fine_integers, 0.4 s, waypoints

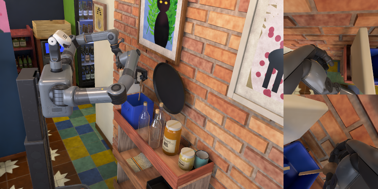R 582 43 334, 17 -19 -97, 88 48 5, 14, tips 16 24 108, 26 66 109, 6 44 68, -13 41 61. L 468 257 382, -14 -56 -82, -61 -60 52, 45, tips 17 -16 123, 26 -77 124, 6 -78 124, -15 -78 121. Camera 191 -1409 990, 24 86 -44, 97 -24 6
58229,4280,33400,14839,24836,-1202,1446,1648,2408,10841,2571,6614,10909,560,4393,6829,-1330,4108,6089,46753,25716,38190,23715,-8727,855,4497,1703,-1604,12347,2631,-7727,12436,560,-7776,12411,-1535,-7788,12112

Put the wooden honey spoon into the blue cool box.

58200,4395,21475,14879,24892,-1121,1049,1689,2604,10739,2571,6130,10741,560,4399,6798,-1341,4190,6041,46754,25740,38186,23713,-8736,851,4512,1710,-1571,12350,2596,-7751,12438,560,-7796,12416,-1574,-7810,12107
